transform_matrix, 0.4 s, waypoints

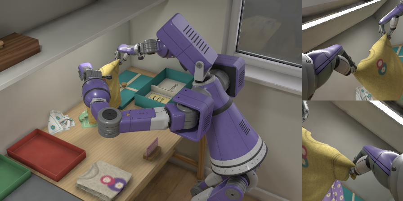R 654 -133 341, 50 9 -86, 85 15 51, 0, tips 13 39 125, 21 49 125, 4 51 125, -13 47 122. L 655 119 362, 44 -30 -85, -69 49 -53, 0, tips 13 -41 124, 21 -45 124, 5 -53 126, -13 -47 122. Base. Camera -459 1295 1281, 44 -70 -55, -85 -53 0
right matrix: -0.171 0.850 0.498 0.654 0.985 0.147 0.087 -0.133 0.001 0.506 -0.863 0.341; gripper: 0.000; thumb: 0.013 0.039 0.125; index: 0.021 0.049 0.125; middle: 0.004 0.051 0.125; ring: -0.013 0.047 0.122
left matrix: -0.576 -0.691 0.437 0.655 -0.817 0.491 -0.302 0.119 -0.006 -0.531 -0.848 0.362; gripper: 0.000; thumb: 0.013 -0.041 0.124; index: 0.021 -0.045 0.124; middle: 0.005 -0.053 0.126; ring: -0.013 -0.047 0.122
base: 0.000 0.000 0.000

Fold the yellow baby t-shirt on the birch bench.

right matrix: -0.163 0.842 0.514 0.673 0.987 0.139 0.085 -0.133 0.000 0.521 -0.853 0.309; thumb: 0.019 0.075 0.108; index: 0.019 0.029 0.115; middle: 0.005 0.042 0.120
left matrix: -0.584 -0.697 0.416 0.674 -0.811 0.504 -0.296 0.120 -0.003 -0.510 -0.860 0.330; thumb: 0.019 -0.072 0.108; index: 0.019 -0.028 0.115; middle: 0.005 -0.041 0.120
